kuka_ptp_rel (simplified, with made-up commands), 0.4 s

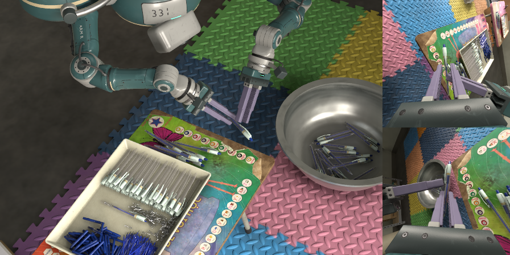R joints 62 15 -70 87 -109 54 51, 389 109 392, 18 69 -70, 27 -72 -64, 9. L joints 36 54 -39 117 -117 63 73, 408 141 403, 50 -46 -74, 26 -73 63, 20. Torso joints 15. Camera 1512 -223 1709, -64 13 -76, 25 97 -5

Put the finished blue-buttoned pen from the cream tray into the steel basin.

R: GRIP(6.6)
L: PTP_REL {A1 -0.62, A2 -2.13, A3 -1.34, A4 -1.22, A5 -2.59, A6 -0.74, A7 0.27}
